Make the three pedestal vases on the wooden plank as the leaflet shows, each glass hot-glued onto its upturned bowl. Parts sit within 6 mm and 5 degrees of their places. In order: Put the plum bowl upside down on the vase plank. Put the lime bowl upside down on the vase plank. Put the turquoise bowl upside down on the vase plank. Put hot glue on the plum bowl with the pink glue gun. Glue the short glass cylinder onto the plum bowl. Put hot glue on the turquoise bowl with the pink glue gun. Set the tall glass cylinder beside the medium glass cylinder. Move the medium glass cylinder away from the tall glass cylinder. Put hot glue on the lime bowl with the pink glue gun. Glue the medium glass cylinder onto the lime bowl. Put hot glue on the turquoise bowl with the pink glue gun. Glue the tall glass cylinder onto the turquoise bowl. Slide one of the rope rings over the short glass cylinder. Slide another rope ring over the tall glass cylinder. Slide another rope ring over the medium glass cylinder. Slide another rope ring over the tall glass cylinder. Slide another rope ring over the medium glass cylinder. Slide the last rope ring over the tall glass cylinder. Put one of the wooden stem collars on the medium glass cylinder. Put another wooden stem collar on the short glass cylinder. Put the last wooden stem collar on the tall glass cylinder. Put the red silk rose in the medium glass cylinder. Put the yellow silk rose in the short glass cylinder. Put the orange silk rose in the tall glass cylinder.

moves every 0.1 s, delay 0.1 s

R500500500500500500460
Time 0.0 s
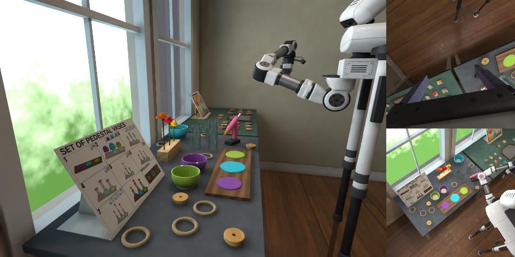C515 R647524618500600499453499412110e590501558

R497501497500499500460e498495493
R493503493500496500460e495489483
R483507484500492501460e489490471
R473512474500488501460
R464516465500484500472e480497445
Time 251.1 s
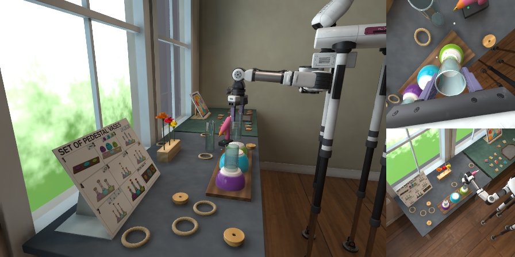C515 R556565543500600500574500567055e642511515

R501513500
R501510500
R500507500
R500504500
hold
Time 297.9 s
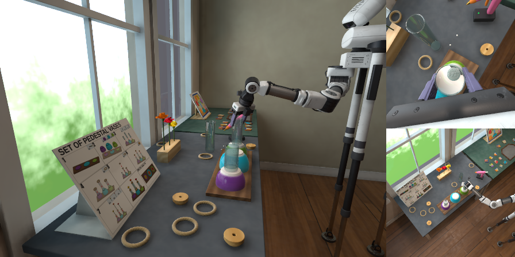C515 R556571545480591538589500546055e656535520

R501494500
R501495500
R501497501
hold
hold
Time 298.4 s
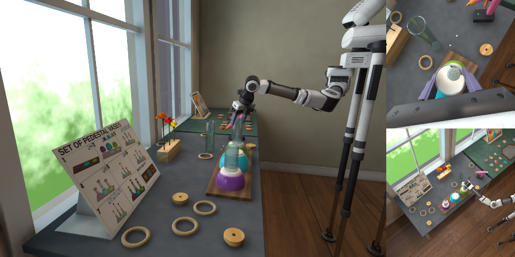C515 R556569545480591537589500546055e656534520

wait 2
R500499499
R500501499
R500502499
R500502500
R500501500
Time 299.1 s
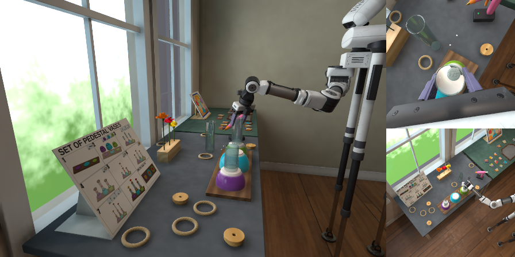C515 R556570545480591537589500546055e656535520

R501501500
hold
hold
R500500500
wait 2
R500501500500500500520
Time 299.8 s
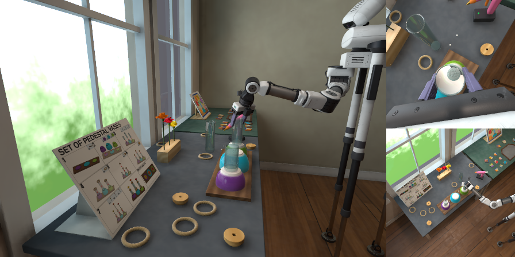C515 R556571545480590538589500546055e657535520

hold
hold
hold
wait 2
R500496499
R501490499
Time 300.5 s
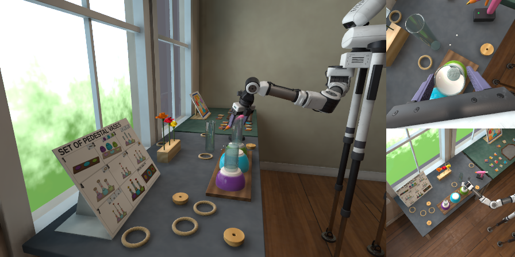C515 R556571545480590538589500546075e657535520

R500480497500499500500
R498470493500496500500e499482498
R493465486500491501500e498478498
R488466477500485502500e499479498
R483474468501480503500e502484498
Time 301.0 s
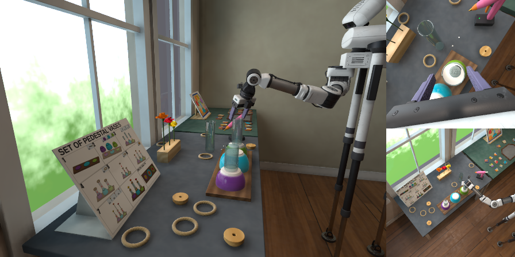C515 R555559542478590536586501552075e656529519

R481484459502476504500e503490497
R483492453503473505500e506496494
R486496450504472505500e511502493
R489497452505474506500e511503492
R492498456505477506500e510502492
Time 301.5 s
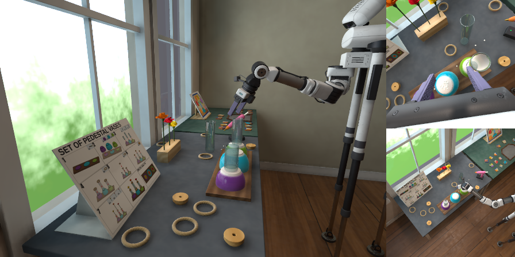C515 R547551521458587526556503583075e658524517

R495499465504482505500
R497500476502488503500
R498500487501494502500
hold
hold
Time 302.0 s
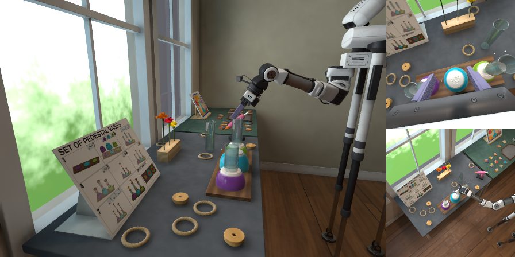C515 R544551505446582517531500595075e661525515

hold
hold
hold
R502500507501501501494
R505499516503504501500
R510498531505508502500
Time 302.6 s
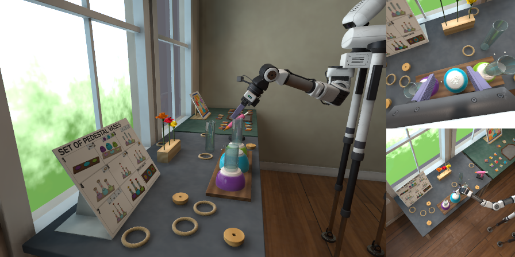C515 R545551507445581519531500595075e662526514

R514496544507511503500e514516493
R518498557509514505500e516523493
R521499564510516505500e516528496
R522503568511518506500e512533500
R522505569511518507500e510534503
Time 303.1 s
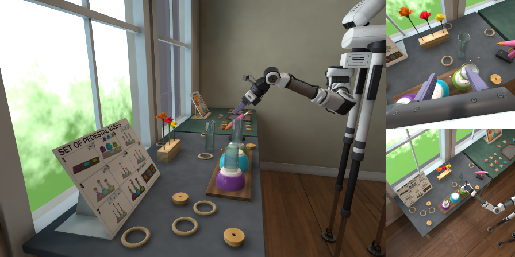C515 R553549533446573542552490585069e669536512

R522506568511517507500e508537507
R522507567512516508500e505539511
R521513564512516508500e506541514
R519520560512516509500e506543518
R518530555512516510500e508547523
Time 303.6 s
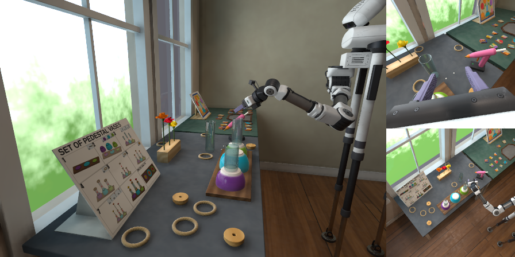C515 R564554567453555569576485563069e674555515

R517538550512515510500
R516543546512514510500
R516546545513514510500
R516547545513513510500
R516546543512512511500e510536537
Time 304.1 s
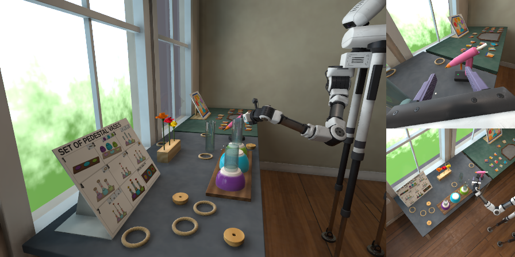C515 R573575593466529589592490539069e679580531

R514542539511511510500e507528533
R512536533510509509500e504521529
R509526524507506506500
R506516515504504504500
R503507506502502502500
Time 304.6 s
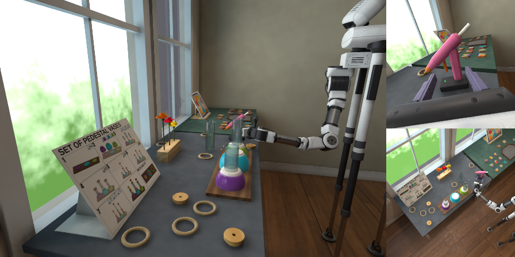C515 R579592610477509597597499523069e682594548

hold
R500500500
hold
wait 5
R498501505
R497503512
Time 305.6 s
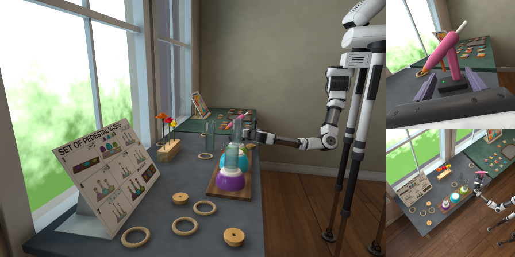C515 R579594611478507597598500522069e682595549

R495505520
R494505524
R494505526
R494504524
R495503520
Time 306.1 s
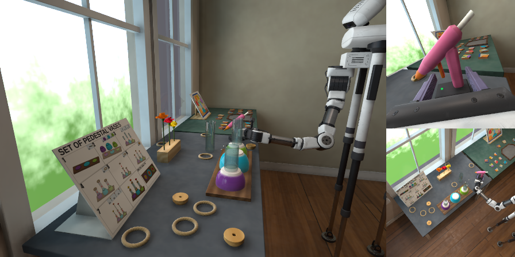C515 R577596622479507597598500521069e679596552

R496501516
R498500511500500500500
R499500507
hold
hold
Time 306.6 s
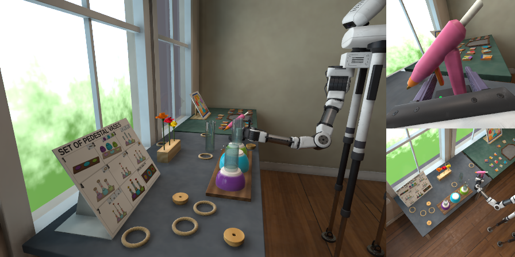C515 R575596629479507597598500521069e676596555

hold
R500500500500500500497
R500500500500500500496e499498497
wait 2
R500500500500500500497
hold
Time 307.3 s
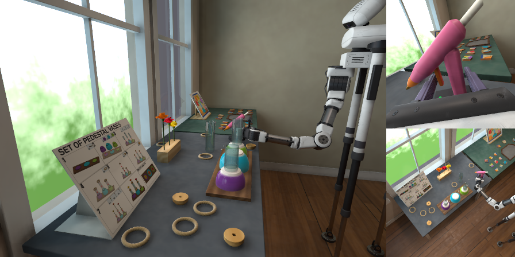C515 R575597629479507597598500521065e676595554

R500500500500500500497
hold
R500500500500500500497
hold
R500500500500500500497
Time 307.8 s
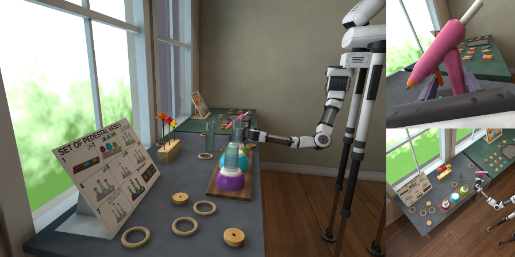C515 R575597629479507597598500521056e676595554

hold
R500500500500500500497
hold
hold
hold
R500496500
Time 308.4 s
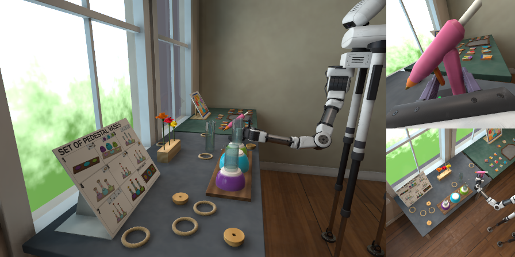C515 R575597629479507597598500521051e676595554

R500492500
R500483499
R500475496
R499465489
R499459481501499499500e496489482
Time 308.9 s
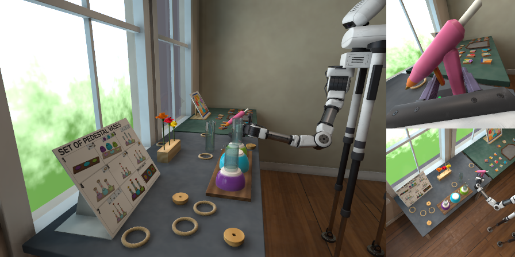C515 R575589628479508597598500521051e676594553

R498453470501498498500
R498450462501497497500
R498448457502496495500
R498448455502495494500e499480473
R497447454503495493500e499477472
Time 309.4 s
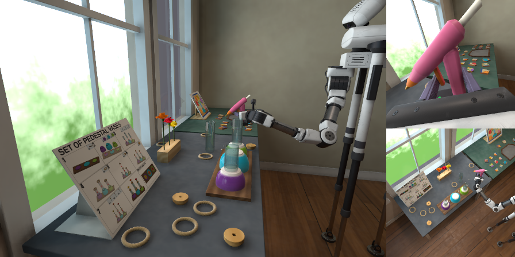C515 R574564610474507596596493526051e674587542

R496447454503494493500e498475473
R496448454503494493500e498474475
R497451454503494493500e499473475
R497460450503494493500
R496470446503494494500
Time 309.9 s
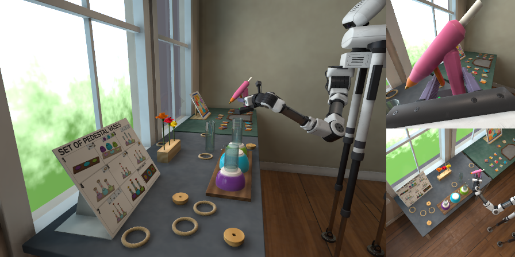C515 R572538586465507593591479536051e674574528

R495482440503494494500
R495492436503494493500e506483485
R493495434504494493500e505481485
R492493434504494494500e501478486
R491497439504494494500e497480490
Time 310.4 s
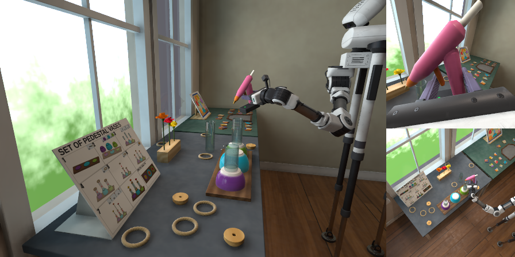C515 R569531553456506589583466544051e676564519

R491504446503494494500e496483493
R492522456502496495500e497492498
R493540465502497497500e497501502
R494555473
R495561478
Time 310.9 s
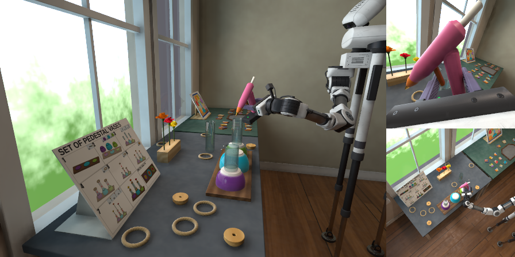C515 R566543528450506586576457548051e675558516

R496558482500499500500
R497550484
R498535488
R499522493
R499510498
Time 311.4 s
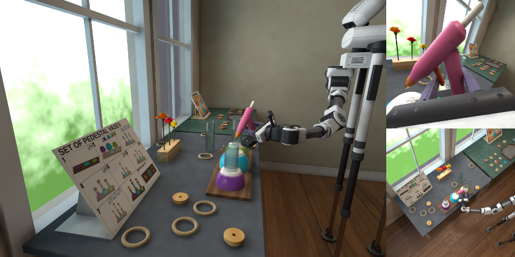C515 R564568520449506586576456548051e669560521

hold
R500499500
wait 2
R500499499500500500497
R500500499
R500501499
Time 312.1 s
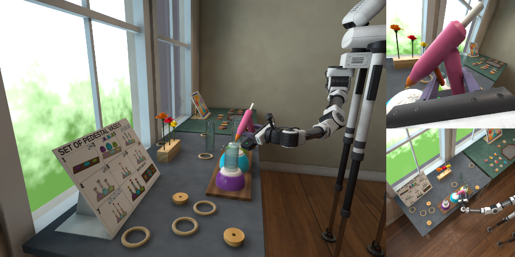C515 R564570519449506586576456548051e668560521

R501503498
R501503497
R500504497500500500497
R500504498
R500504498500500500497
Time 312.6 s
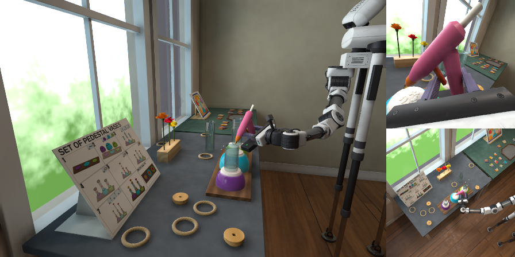C515 R564571518449506586576456548048e666559522

R500504497
R500504497
R500504497
R500504497
R500504497
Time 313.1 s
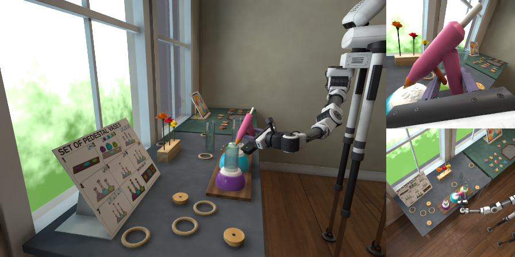C515 R564574517449506586576456548047e664557522

R501504497
R500504497
R500504497
hold
R500501499
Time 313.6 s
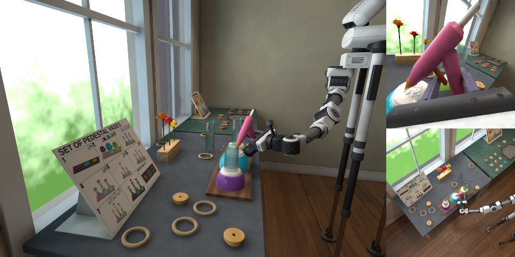C515 R565576516449506586576456548047e662555523

R499501499
hold
hold
R500500499
R502500499
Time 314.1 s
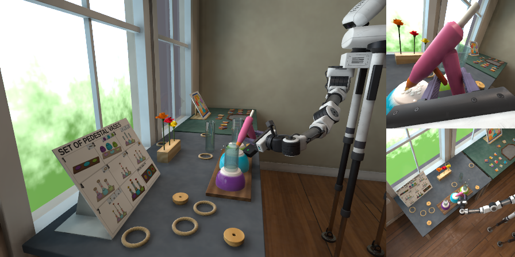C515 R565576515449506586576456548047e661554523

R504500499
R506500500
R506499500
R506499501
R506499501
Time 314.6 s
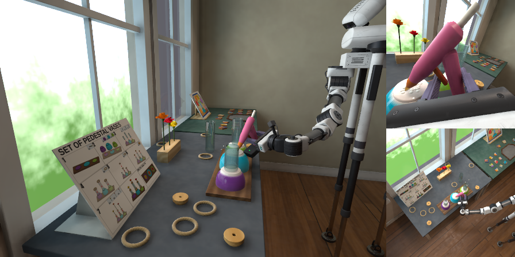C515 R567577515449507586576456548047e665558522

R506500502e510505496
R505499502
R505499502
R505500503
R504500504
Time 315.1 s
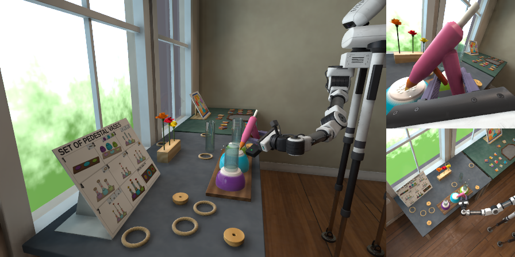C515 R569576516449506586576456548047e670561521

R504499505
R503499505
R503499504
R502499505
R502499505
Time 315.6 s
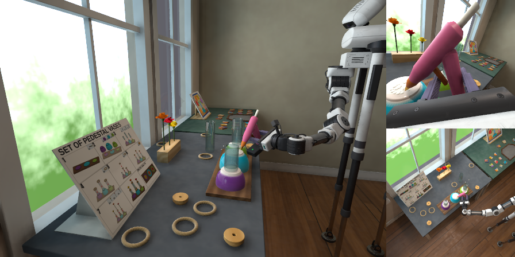C515 R571577519449506586576456548047e674565521

R501500506
R501500505
R501499505
R500499505
R499499506
